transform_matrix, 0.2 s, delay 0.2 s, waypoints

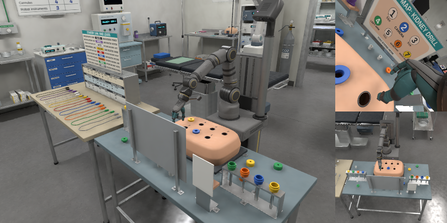R 498 -21 168, 0 0 -100, 100 0 0, 38, tips 13 5 105, 13 73 105, 5 36 62. Base. Camera 1330 852 757, -60 -69 -40, -74 67 -4
matrix: 0.000 1.000 0.001 0.498 1.000 0.000 -0.003 -0.021 -0.003 0.001 -1.000 0.168; gripper: 0.038; thumb: 0.013 0.005 0.105; index: 0.013 0.073 0.105; middle: 0.005 0.036 0.062
base: 0.000 0.000 0.000

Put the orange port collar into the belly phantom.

matrix: 0.000 1.000 0.008 0.500 1.000 0.000 -0.002 -0.022 -0.002 0.008 -1.000 0.167; thumb: 0.013 0.004 0.105
base: 0.054 -0.123 0.001
